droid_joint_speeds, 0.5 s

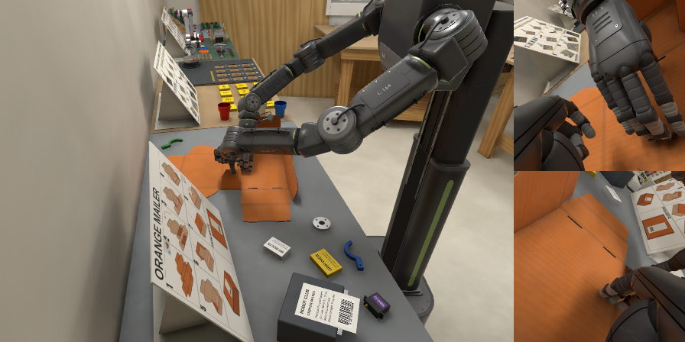R joints 54 18 -81 57 97 -46 -64, 530 -27 814, 1 1 -100, 8 100 1, 81, tips 13 -10 103, 18 89 104, 3 91 105, -11 90 102, -24 88 86. L joints 48 15 -58 49 87 -46 -59, 597 45 837, 5 -11 -99, -39 91 -12, 29, tips 13 -11 90, 13 -68 92, 5 -37 62, -8 -34 56, -18 -33 50. Torso joints 820. Base. Camera 496 975 1463, 1 -82 -57, -100 -1 -1

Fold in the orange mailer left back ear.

[0.00, 0.00, 0.00, -0.01, 0.00, 0.00, 0.00, 0.00, 0.000, 0.000, 0.000, 0.000, 0.000, 0.000, 0.000, 0.000, 0.000, 0.000, 0.000, 0.000, 0.000, 0.000, 0.000, -0.01, -0.12, 0.07, -0.27, 0.07, 0.02, -0.24, 0.63, 0.000, 0.000, 0.000, 0.000, 0.000, 0.000, 0.000, 0.000, 0.000, 0.000, 0.000, 0.000, 0.000, 0.000, 0.000, 0.000, 0.000, 0.000, 0.002]
